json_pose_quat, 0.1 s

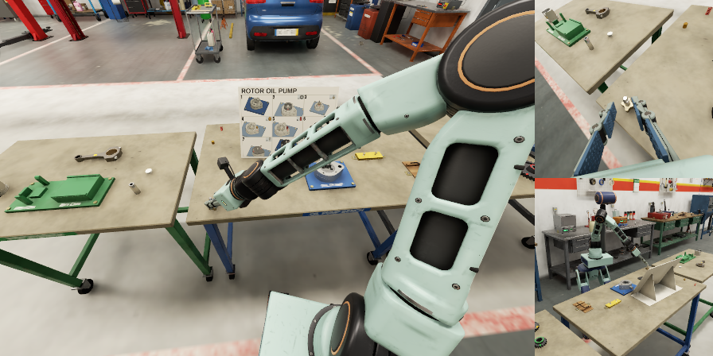R 327 400 80, 22 64 -73, 94 -33 -1, 36. Base. Head 12 48. Camera -3 151 600, 66 14 -74, 21 -98 0
{"arm": {"position": [0.327, 0.400, 0.080], "rotation": [0.214, -0.760, -0.539, -0.294], "gripper": 0.036}, "base": [0.000, 0.000, 0.000], "head": [0.208, 0.837]}

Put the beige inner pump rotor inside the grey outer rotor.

{"arm": {"position": [0.330, 0.403, 0.078], "rotation": [0.211, -0.760, -0.540, -0.293]}, "head": [0.206, 0.836]}
